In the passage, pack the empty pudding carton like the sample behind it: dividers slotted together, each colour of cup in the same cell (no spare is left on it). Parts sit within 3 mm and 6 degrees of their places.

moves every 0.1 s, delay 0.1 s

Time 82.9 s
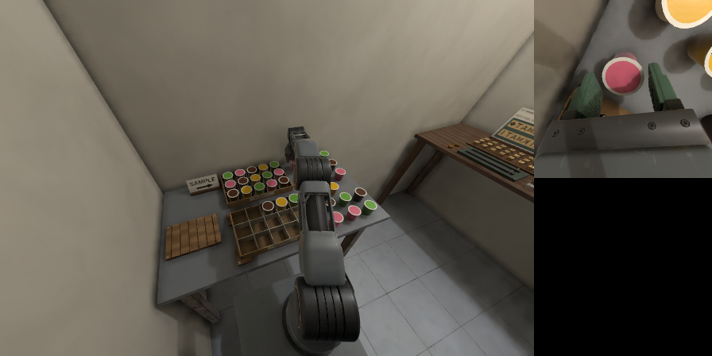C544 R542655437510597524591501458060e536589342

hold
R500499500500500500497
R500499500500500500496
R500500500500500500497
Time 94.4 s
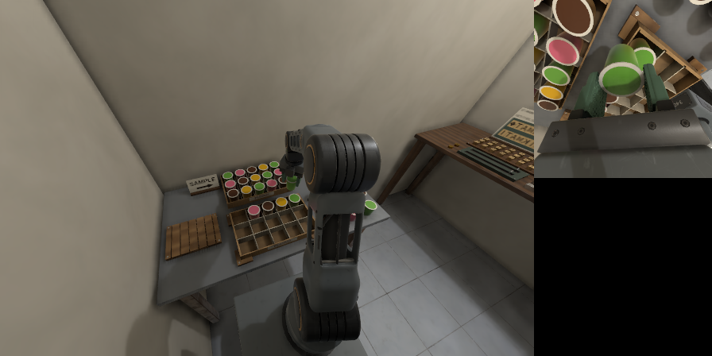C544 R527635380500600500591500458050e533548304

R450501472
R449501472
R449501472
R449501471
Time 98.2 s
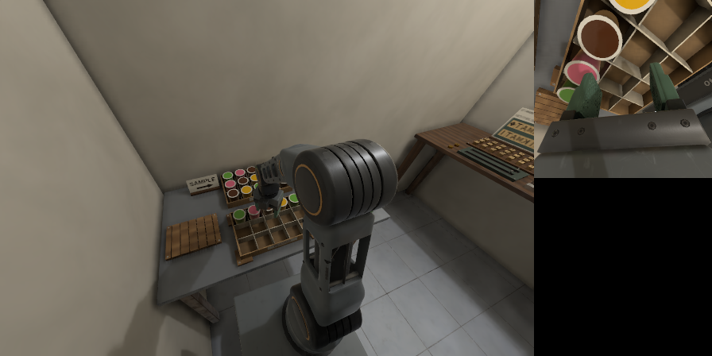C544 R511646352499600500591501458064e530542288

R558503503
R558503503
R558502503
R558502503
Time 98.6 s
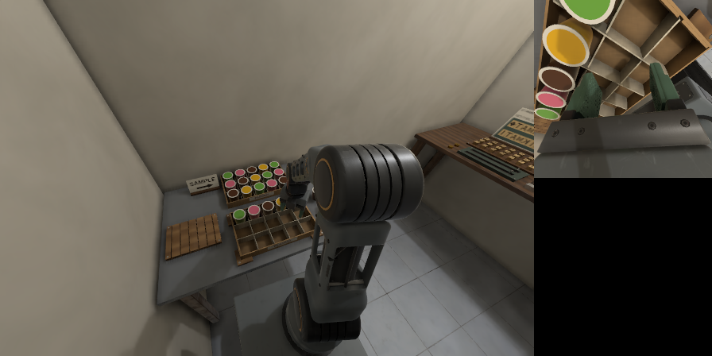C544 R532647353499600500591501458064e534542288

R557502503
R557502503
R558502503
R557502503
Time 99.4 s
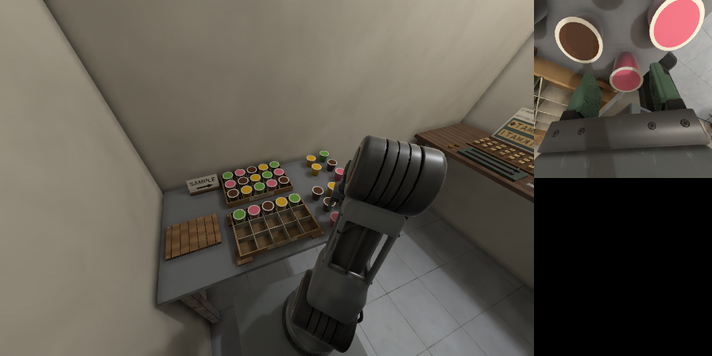C544 R583648355499600500591501458064e550546296

R539502503
R528502502
R514501501
hold
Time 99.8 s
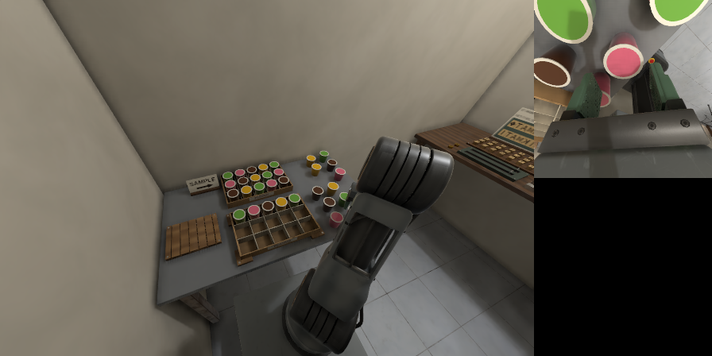C544 R595649356499600500591501458064e556549299

hold
hold
R500508501500500500497
R499516501500500500496
R499519501
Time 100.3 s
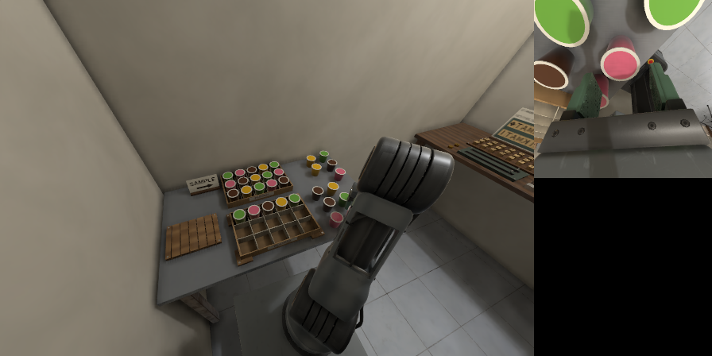C544 R595651356500600500591500458064e557550301

R499516501
R499509501
R500504500
hold
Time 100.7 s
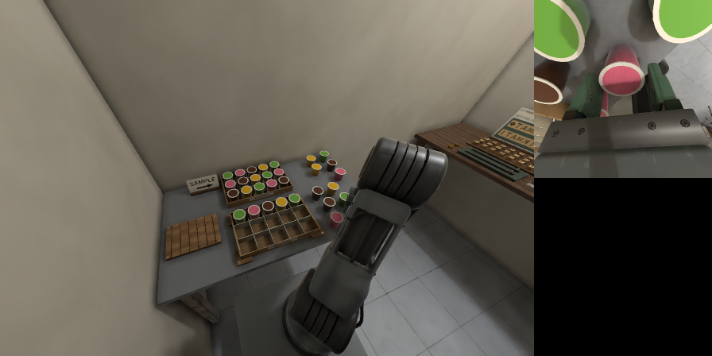C544 R595656357500600500591500458060e558551303

R500500500500500500497
hold
R500499500500500500497
hold
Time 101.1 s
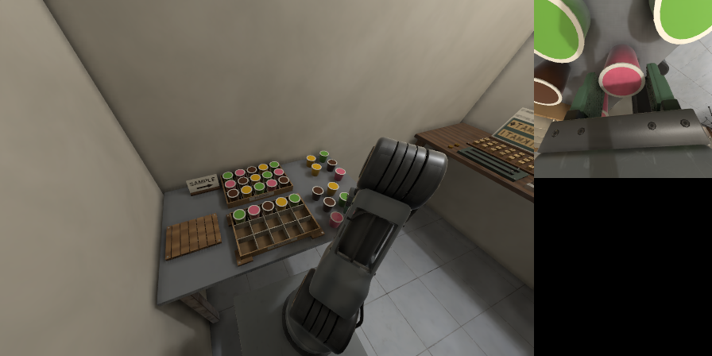C544 R595656357500600500591500458057e558551303

R500500500500500500497
hold
R500500500500500500497
hold
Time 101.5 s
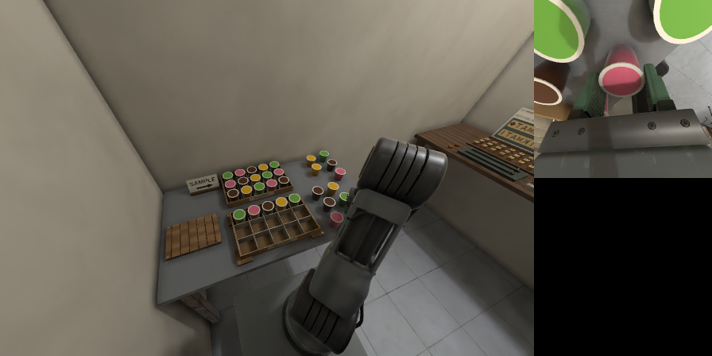C544 R595656356500600500591500458050e558551303

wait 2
R500489500
R499477500
R495463500
R489458500
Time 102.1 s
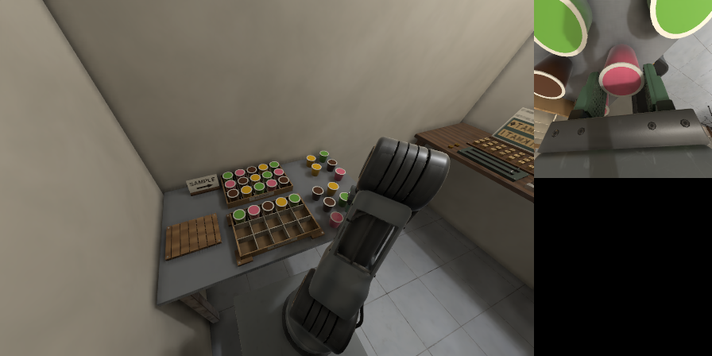C544 R594650356500600500591500458050e555548299

R474464501
R459475501
R449489501
R447497501
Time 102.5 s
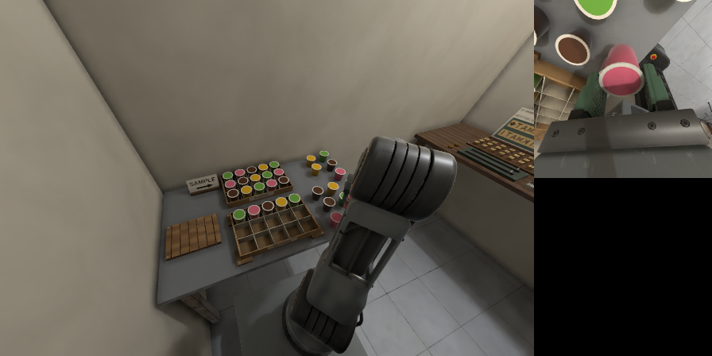C544 R584637357500600500591500458050e548545292

R446501502
R446502502
R445502501
R446503501
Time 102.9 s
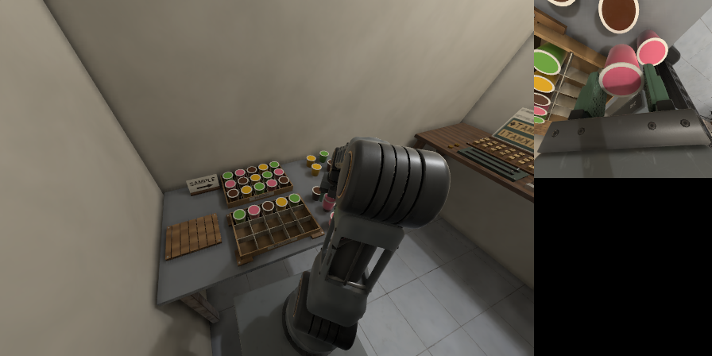C544 R559637357500600500591500458050e539542287

R451509501
R460516501
R475520501
R490519501
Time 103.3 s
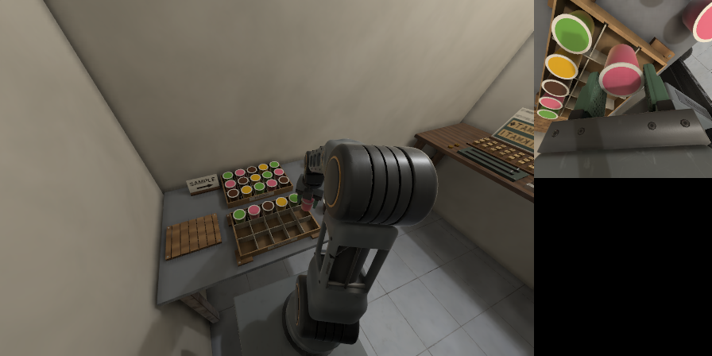C544 R541641358500600500591500458050e536542289

R498512500
R500505500
hold
hold
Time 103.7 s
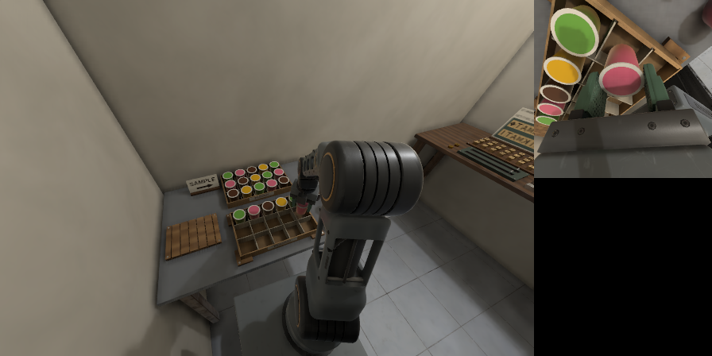C544 R539645358500600500591500458050e536543291

R500508500
R500516500
R500520500
R500519500
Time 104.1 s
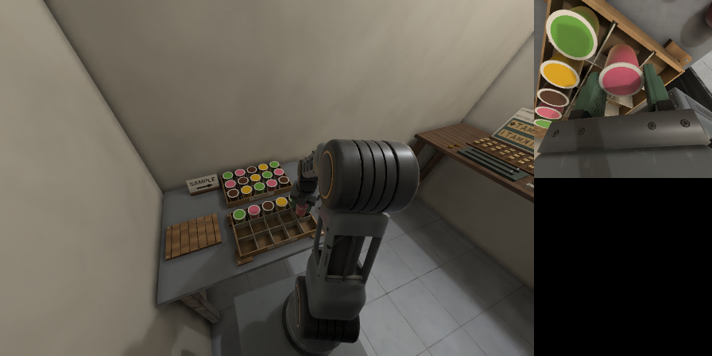C544 R539650358500600500591500458050e536544294

R500515500
R500510500501500500510
R500504500
hold
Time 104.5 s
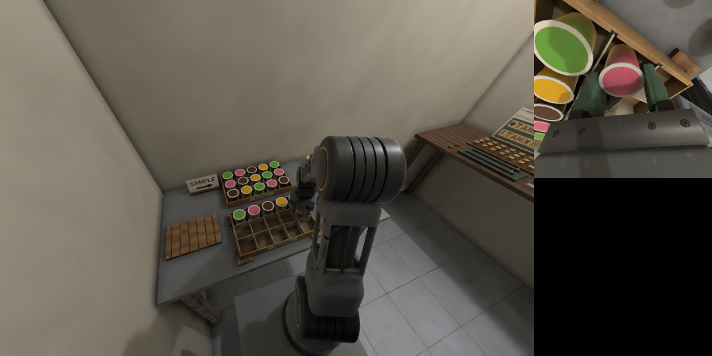C544 R539655358500600501591500458050e536545297

hold
hold
hold
hold
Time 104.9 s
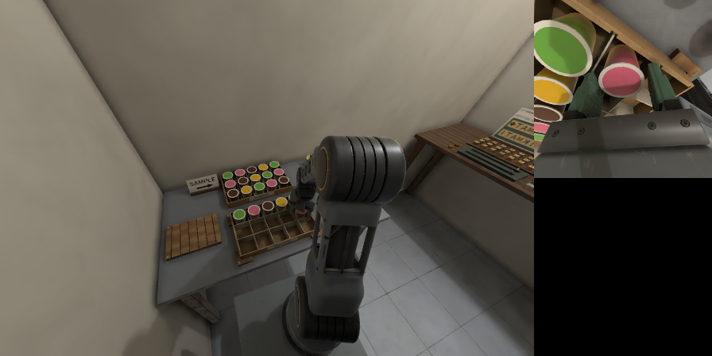C544 R539656358500600501591501458060e536545297

hold
R500490500500500500504
R503479501
R514474505
R527478509
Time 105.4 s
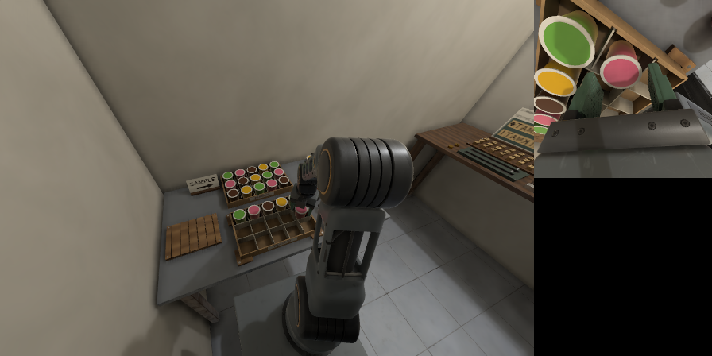C544 R542648359500600501591501458061e537544293

R539489513
R547498516
R550504517
R551505517
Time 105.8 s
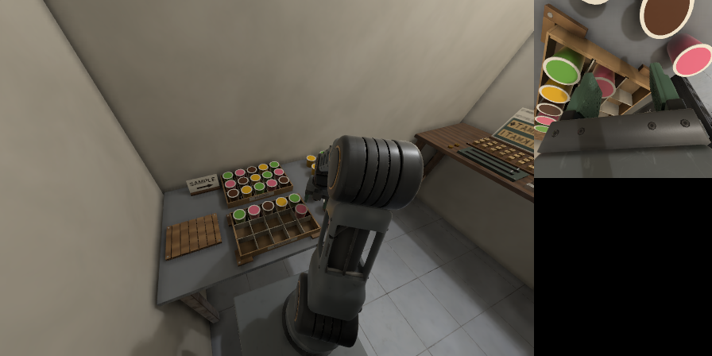C544 R560646365499600501591501458064e543546298

R551504517
R550504517
R547504516
R543504515
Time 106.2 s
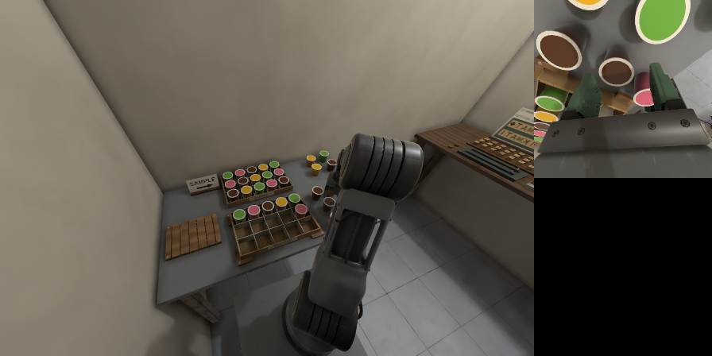C544 R580648371499600501591501458064e552551306

R533503511
R523502508
R511501504
hold
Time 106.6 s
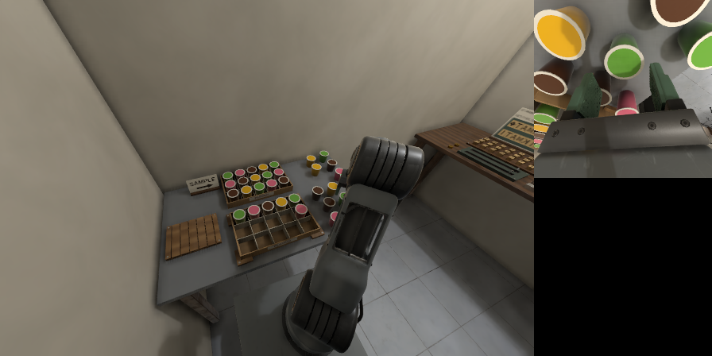C544 R591649375499600501591501458064e557555310

R500500500
hold
R500501500500500500497
R500508500500500500496
R500516500
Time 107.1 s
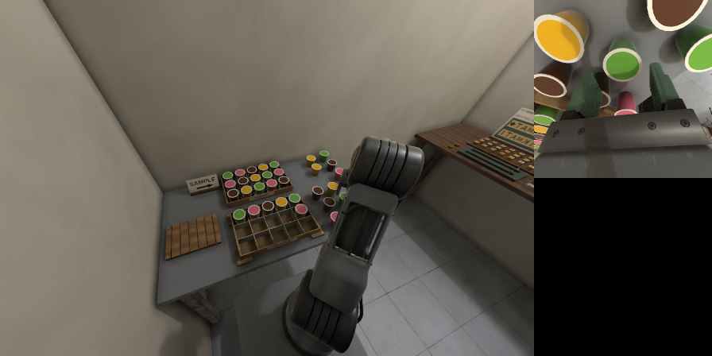C544 R591650375500600501591501458064e557555310

R500519500
R501515500
R500509499
hold
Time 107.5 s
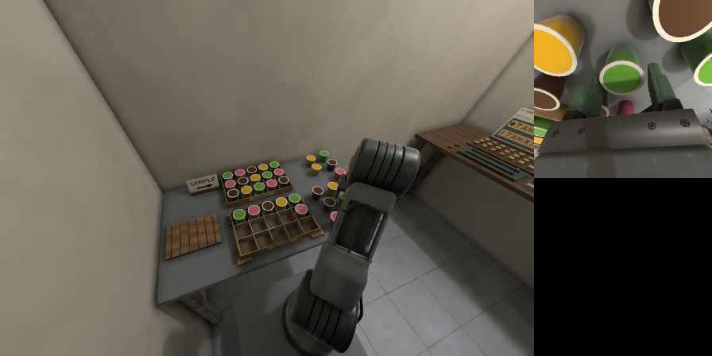C544 R591656375500600501591501458060e558557312

hold
R500499500500500500497
hold
hold
hold
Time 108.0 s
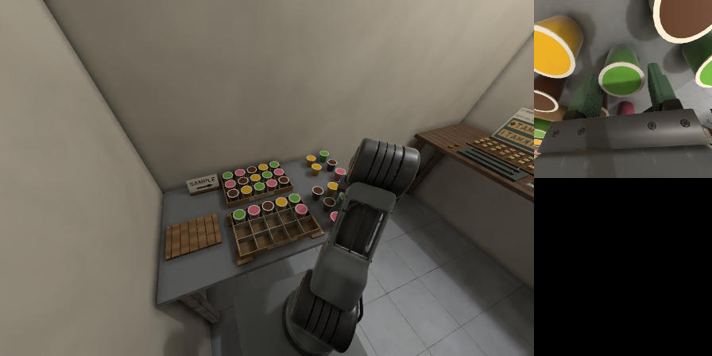C544 R591656375500600501591501458058e558557313

R500500500500500500497
hold
R500500500500500500497
hold
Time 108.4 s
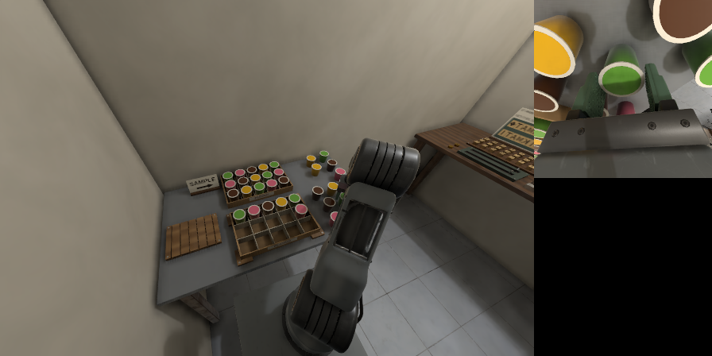C544 R591656375500600501591501458051e558557313

R500500500500500500497
hold
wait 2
R500488500
R499475500
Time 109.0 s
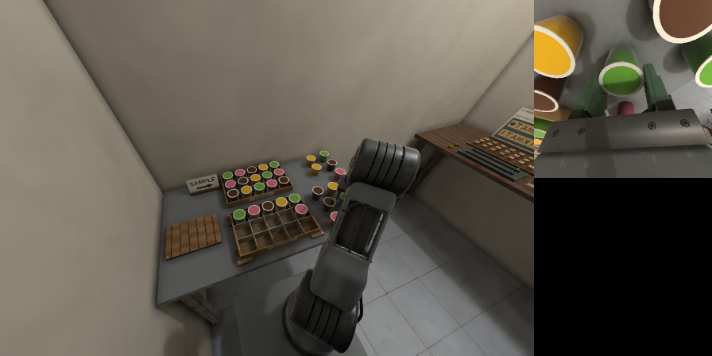C544 R591655375500600501591501458050e558557312

R497459499
R491453497
R476459492
R459473486
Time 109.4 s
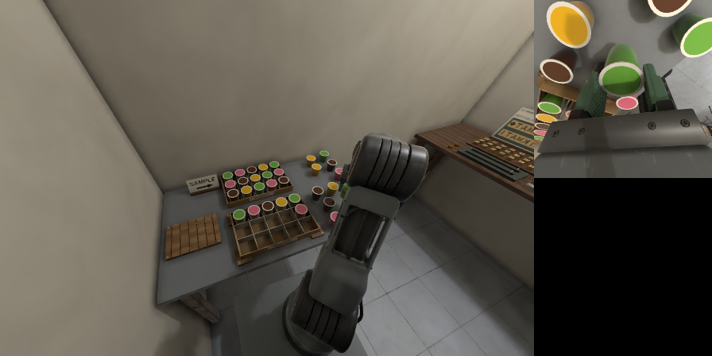C544 R586638373500600501591501458050e552550304

R449488483
R447498482
R445502481
R445503481
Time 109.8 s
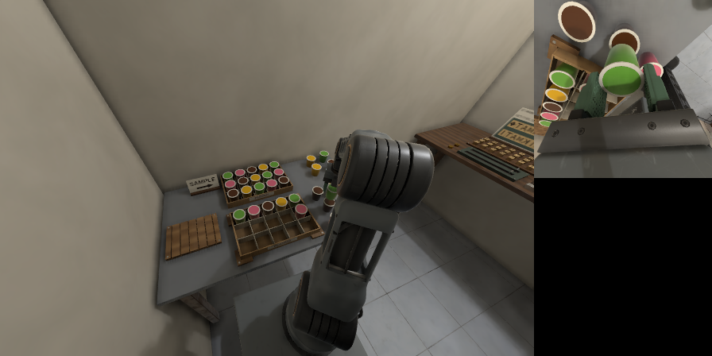C544 R565635366500600501591500458050e543544294

R444503481
R444503481
R444502481
R446503482
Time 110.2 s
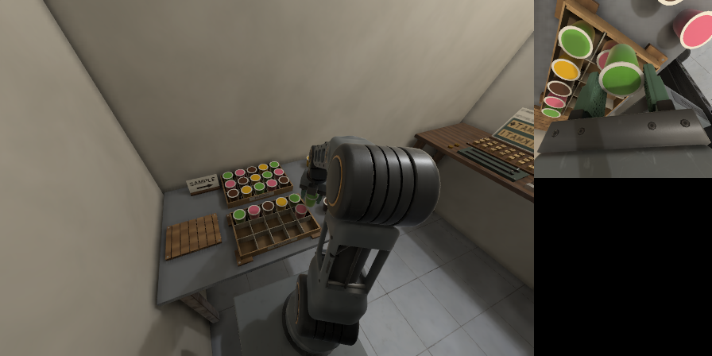C544 R542636358500600501591500458050e536541285

R451510484
R460518487
R475522492
R489522496
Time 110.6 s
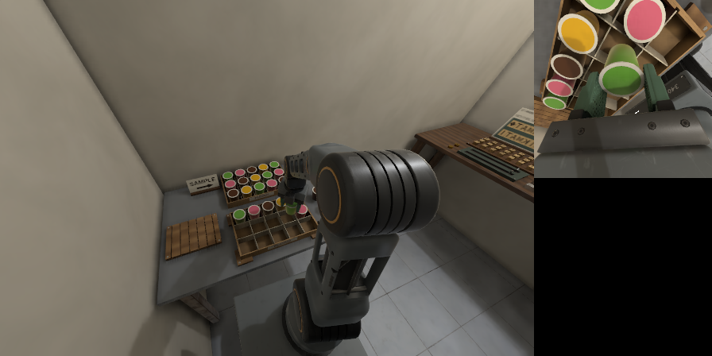C544 R525642353500600501591500458050e533541284

R498514499
hold
hold
hold
R501508501
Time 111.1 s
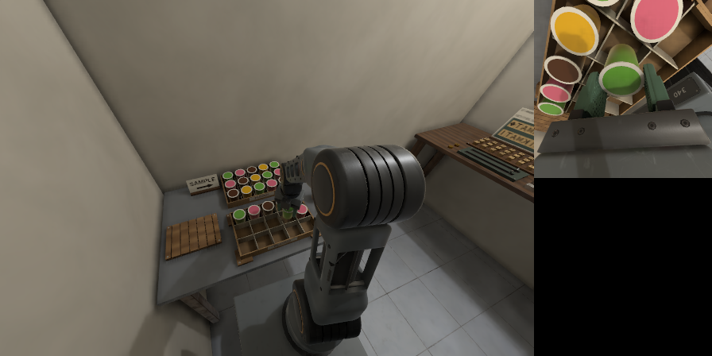C544 R524645352500600501591501458050e533542286

R500516500
R500521500
R500519500
R500515500
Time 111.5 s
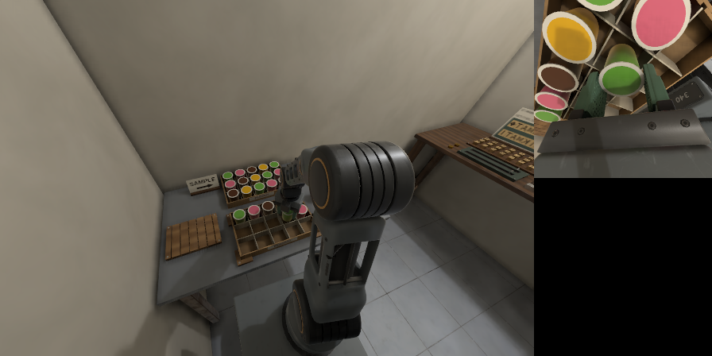C544 R524652352500600500591500458050e532543292

R500510500500500500510
R500505500
hold
hold
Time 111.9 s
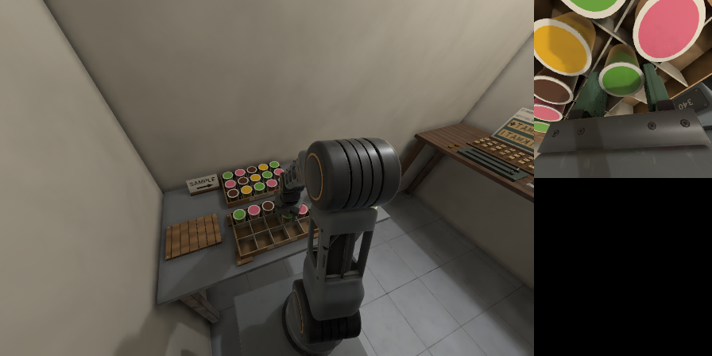C544 R524655352500600500591500458050e532544294

hold
hold
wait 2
R500488500500500500504
R502477503
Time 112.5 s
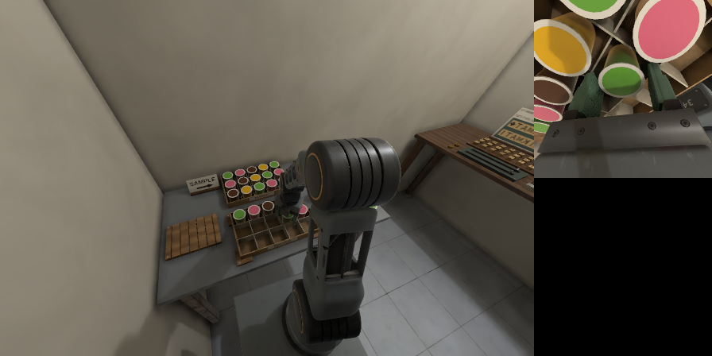C544 R525656352500600500591500458060e532544294

R509474516501500499500
R518479531502500499500
R526489543504500498500
R529497548505500498500
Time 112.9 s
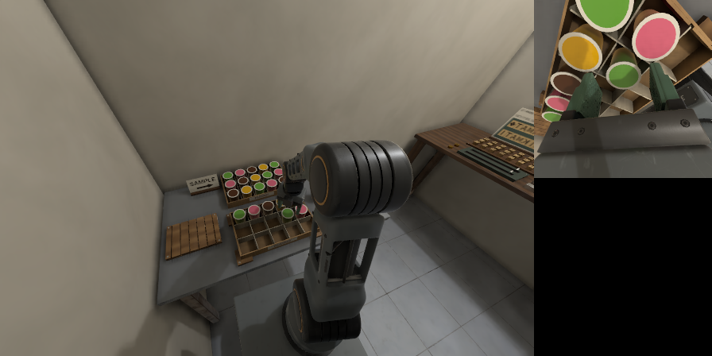C544 R530646361501600503591501458064e534544294

R530502550505500498500
R530502551505500498500
R531502552505500497500
R531502552505500497500
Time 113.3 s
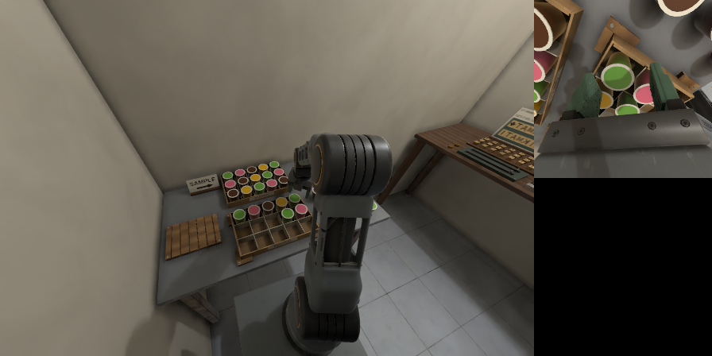C544 R542646382503600509591501458064e537550308

R531503551505500497500
R531503552505500498500
R530502552505500498500
R530502551506500497500
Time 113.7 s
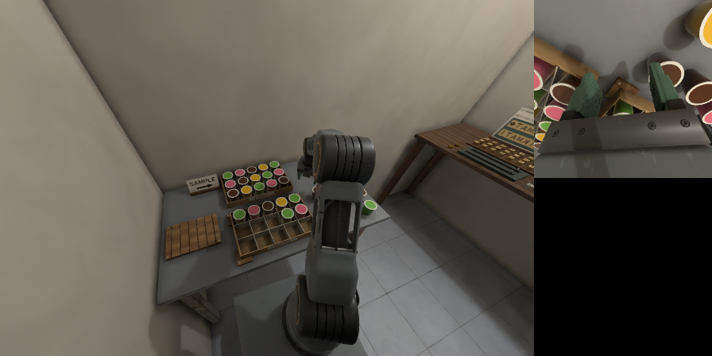C544 R555647403506599515591501458064e542560321

R529502550506500497500
R527503545505500498500
R521502536504500498500
R514501525
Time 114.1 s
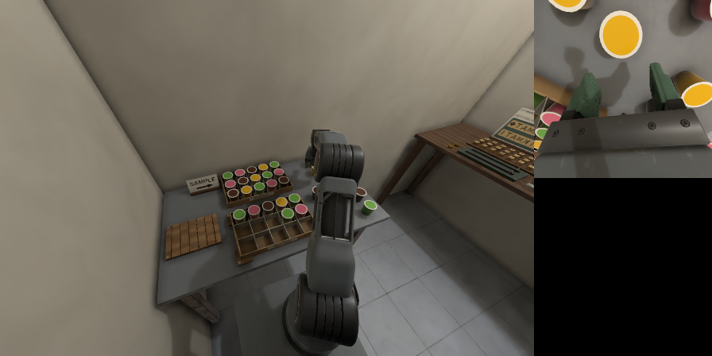C544 R566648422509597522591501458064e547573332

R506500513
R503501505
hold
R500500500501500500500
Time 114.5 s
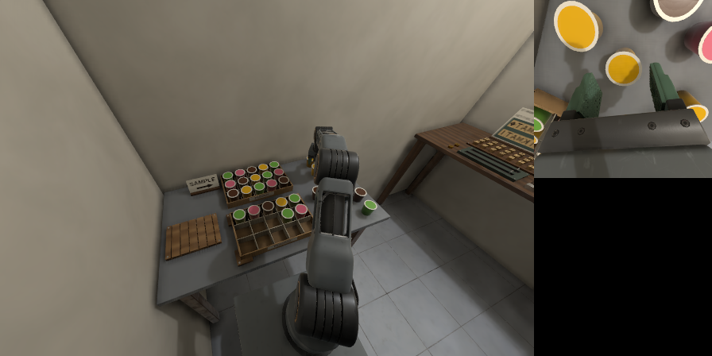C544 R569648426510597523591500458064e548577334

hold
hold
R500508500500500500497
R500516500500500500496
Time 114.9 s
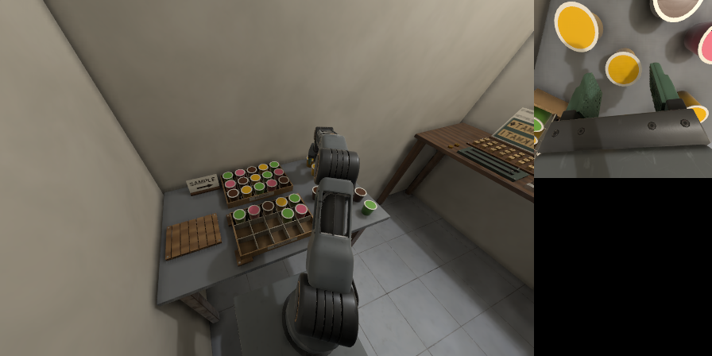C544 R569648426510597524591501458064e548577334

R500520500
R500516500
R500509500
R500503500
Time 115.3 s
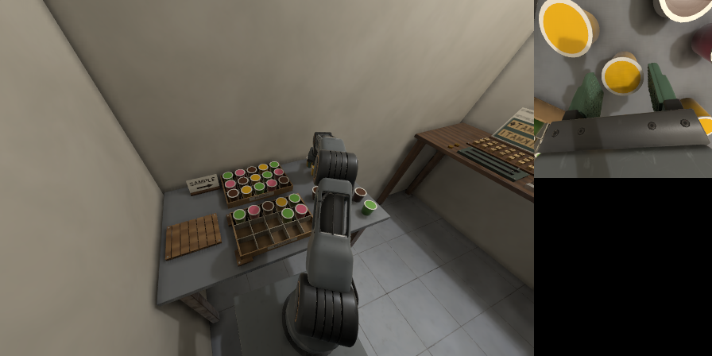C544 R569654426510597524591501458060e548579336

hold
R500500500500500500497
R500500500500500500496
R500500500500500500497
